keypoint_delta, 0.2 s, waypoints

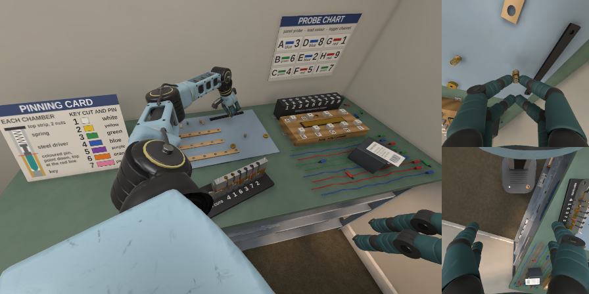R 219 212 -1, 0 100 0, -51 0 86, 112, tips 19 -66 131, 19 66 131, -19 66 131, -19 -66 131. L 61 489 705, 28 94 21, -59 0 81, 7, tips 18 12 131, 19 -11 131, -19 -7 129, -19 7 129. Base. Head 59 47. Camera 578, 0 73 68, 100 0 0

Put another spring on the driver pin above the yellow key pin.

R500500500500500500500500500 L512472446516500482500500490t500496498i500508497m500502499r500498499 B500500500
